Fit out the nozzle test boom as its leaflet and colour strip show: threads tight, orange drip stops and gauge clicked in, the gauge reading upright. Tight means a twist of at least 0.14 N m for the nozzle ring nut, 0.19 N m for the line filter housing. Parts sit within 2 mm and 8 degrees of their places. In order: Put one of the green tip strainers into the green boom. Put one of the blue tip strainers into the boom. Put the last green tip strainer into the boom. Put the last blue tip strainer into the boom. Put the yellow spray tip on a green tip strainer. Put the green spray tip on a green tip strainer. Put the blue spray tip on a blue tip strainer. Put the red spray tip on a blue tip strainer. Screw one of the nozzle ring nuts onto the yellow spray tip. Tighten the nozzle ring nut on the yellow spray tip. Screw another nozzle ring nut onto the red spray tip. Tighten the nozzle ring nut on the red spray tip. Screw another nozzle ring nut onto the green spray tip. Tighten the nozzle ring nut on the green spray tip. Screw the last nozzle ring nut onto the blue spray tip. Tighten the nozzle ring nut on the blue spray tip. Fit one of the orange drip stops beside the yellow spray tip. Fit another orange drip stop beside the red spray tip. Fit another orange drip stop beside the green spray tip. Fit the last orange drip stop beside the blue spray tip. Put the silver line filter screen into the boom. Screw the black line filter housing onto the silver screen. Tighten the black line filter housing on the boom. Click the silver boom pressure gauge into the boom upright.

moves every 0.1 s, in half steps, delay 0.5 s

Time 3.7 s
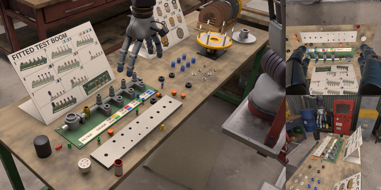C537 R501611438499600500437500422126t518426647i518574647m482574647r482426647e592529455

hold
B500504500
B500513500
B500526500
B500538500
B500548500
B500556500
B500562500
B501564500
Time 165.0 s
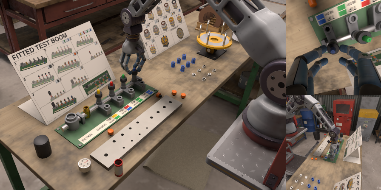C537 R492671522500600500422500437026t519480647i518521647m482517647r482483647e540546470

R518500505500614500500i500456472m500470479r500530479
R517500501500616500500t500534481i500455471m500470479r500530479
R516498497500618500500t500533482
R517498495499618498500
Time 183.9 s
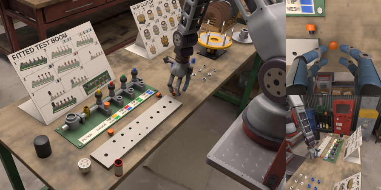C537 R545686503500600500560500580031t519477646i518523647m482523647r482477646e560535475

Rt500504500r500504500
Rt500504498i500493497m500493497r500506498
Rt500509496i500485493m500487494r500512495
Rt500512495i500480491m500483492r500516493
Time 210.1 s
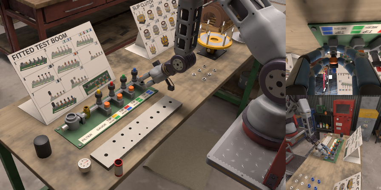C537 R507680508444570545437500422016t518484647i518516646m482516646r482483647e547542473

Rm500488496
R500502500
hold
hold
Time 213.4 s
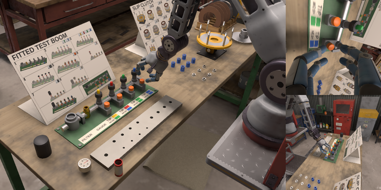C537 R508669509462584538428447545031t518476647i518524646m482523646r482477647e552527462

R499494503476522491500
R497492503476508484500
R499492504477502480500
R499494504477500480500
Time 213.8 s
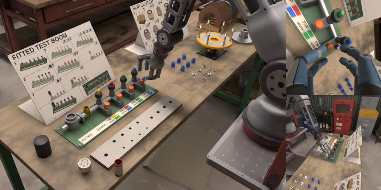C537 R508668509470589534471458586031t518476647i518524646m482523646r482477647e551526460

R499496504478502482500
R499498504478514484500
R499502504481530487500
R499510503484550490500
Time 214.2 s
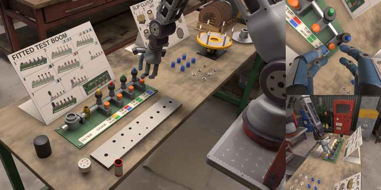C537 R508667510483596520477476594031t518476647i518524646m482523646r482477647e551526460

R499518503490560495500
R501524502494550495500
R500526500497534497500
R500518500497518499500
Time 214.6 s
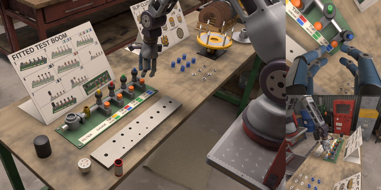C537 R508666510495600505486494599031t518476647i518524646m482523646r482477647e549530463

R500506500
hold
hold
R500508500
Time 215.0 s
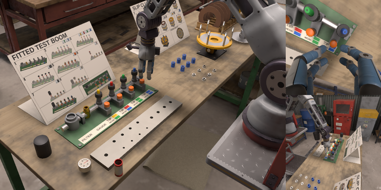C537 R508671510500600501522499598031t518476647i518524646m482523646r482477647e547534466

R500518500
R500528500
R500532500t500502500i500499500m500499500r500502500
R500524500t500505500i500495500m500495500r500505500
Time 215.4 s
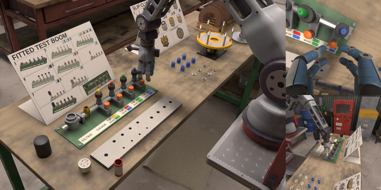C537 R508672510500600500525500597031t518476647i518524646m482523646r482477647e546535466

R500512500t500505500
R500506500t500505500i500495500m500495500r500505500
Rt500505500i500495500m500495500r500505500
Rt500502499i500498499m500498499r500503499
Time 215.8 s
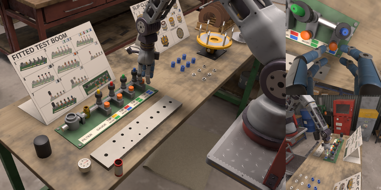C537 R508677510500600500524500597031t518477647i518524646m482523646r482477647e545538468

Rt500506498i500491497m500492497r500509497
Rt500511495i500483493m500485494r500515494
Rt500513495i500481492m500483493r500516493
Rt500516493i500477490m500484493r500516492
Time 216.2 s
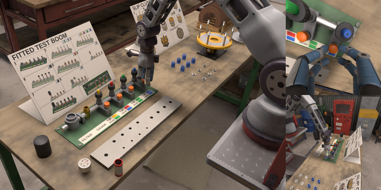C537 R508679510500600500524500597020t518483647i518518647m482517646r482483647e544540469

Rt500525487i500465480m500476485r500524485
R500498500t500530482i500459473m500471479r500529479
Rt500532481i500457472m500469478r500531478
R500502500t500532482
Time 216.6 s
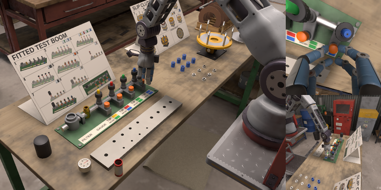C537 R508679510500600500524500597017t518484646i518517646m482506642r482494642e544540469

R500506500m500470479
R500506500
R500506500
R502508499t500530483i500458473m500471480r500530479
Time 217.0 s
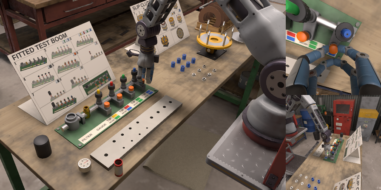C537 R508679510500600500524500597015t518485645i518516645m482505641r482495642e544539468

Rt500529484i500459475m500472481r500529481
Rt500528485i500460476m500473482r500528482
R500502500
R500498500i500461477m500474483r500527482
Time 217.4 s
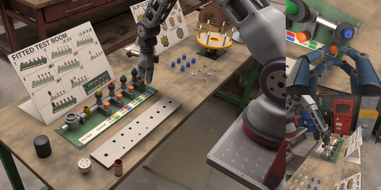C537 R508679510500600500524500597015t518485645i518516645m482505641r482495642e544540469

R502496499t500527486m500474484r500526483
R502494499i500462478
R500494500m500475484r500525484
Rt500526486
Rt500526487i500463479m500476485
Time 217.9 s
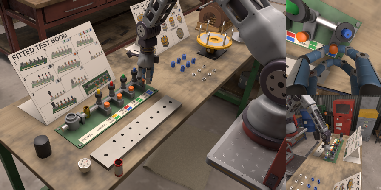C537 R508679510500600500524500597015t518485645i518516645m482505641r482495642e544540469

hold
Rt500528485i500460476m500472482r500528482
R500504500t500530483i500458473m500470479r500530479
R500508500t500531482i500457472r500530478
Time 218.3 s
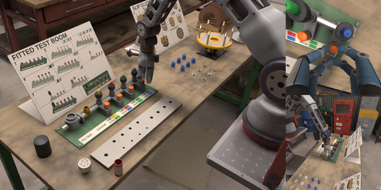C537 R508678510500600500524500597015t519485645i518516645m482505642r482495642e544539468

R500510500
R500508500
R500510500
R500512500
R502512499
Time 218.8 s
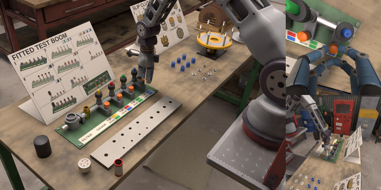C537 R508679510500600500524500597015t519485645i518516645m482505642r482496642e544540469

Rt500530484i500458474r500529480
R502508499t500528485i500460476m500472482r500528481
R502504499i500461477m500473483r500527482
R502500499t500527486m500474483r500526483
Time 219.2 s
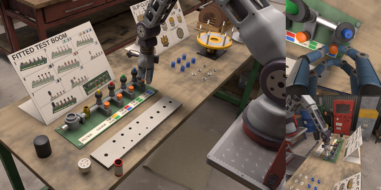C537 R508680510499600500524500597015t519485645i518516645m482505642r482496642e544540469

R502498499t500526487i500462479m500475484r500525484
R500496500i500463479
R500494500
Rt499525488i500464480m500477486r500523486
Rt499524488i501465481m500478487r500522487
Rt500523489i501467482m500479488r500521488
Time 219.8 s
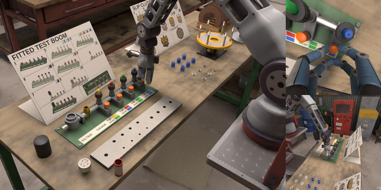C537 R508679510499600500524500597015t519485645i518516645m482505642r482495642e544540469

Rt500522489i501468483m500481489r500519488
Rt500516493i500476489m500486493r500514492
Rt500506498i500491497m500495498r500505498
R503498501t499500500i500500501m500499500r500501500
Rt500499500i500501500m500501500r500500499
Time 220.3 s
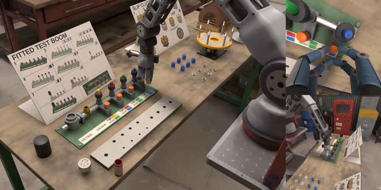C537 R508679510500600500524500597017t519484647i518517646m482506643r482494643e544540469

R500494500r500500499
R499478498500498500500t500500499i500501499m500500499r500500499
R497460490500494500500t500498499i500502499m500502499r500498500
R493454464500476500500t500494500i500506500m500510502r500490502
R484456436500456500500t500499501i500502501m500508503r500491503
R479472412500440500500t500497500i500504500m500511503r500488503
R477488400500432500500t500495500i500505500m500511502r500488502
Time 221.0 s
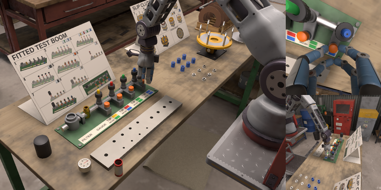C537 R508677510500600500524500597020t519482646i518518646m482507643r482493643e545538468

R476498396500428500500m500510501
R476500396500428500500i500503500m500507501r500494501
R476502396498428501500
R476504396497428499500
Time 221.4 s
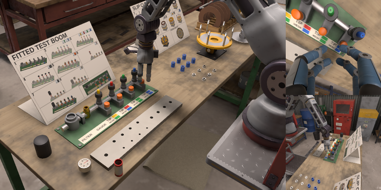C537 R505668498500600500495499600027t518479647i518522647m482516645r482484645e545530458

R476502396498428501500r500499500
R476502396498428501500
R476502396500430500500
R476504396500430500500
